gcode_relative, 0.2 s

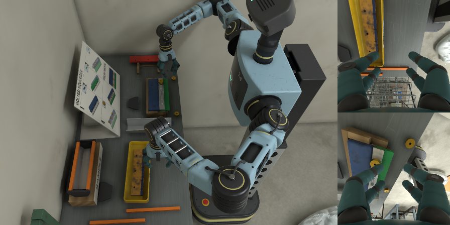R 362 -341 108, -9 23 -97, -94 -34 0, 36, tips 19 -26 131, 19 26 131, -19 26 131, -19 -26 131. L 424 216 175, 0 0 -100, -100 -1 0, 54, tips 19 35 131, 19 -35 131, -19 -35 130, -19 34 131. Base. Camera 412 704 1125, -3 -61 -80, -100 4 1

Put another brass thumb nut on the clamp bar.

T1 G91 G1 X-17.0 Y-15.1 Z-1.3 A0.1 B0.3 C23.9 S35.7
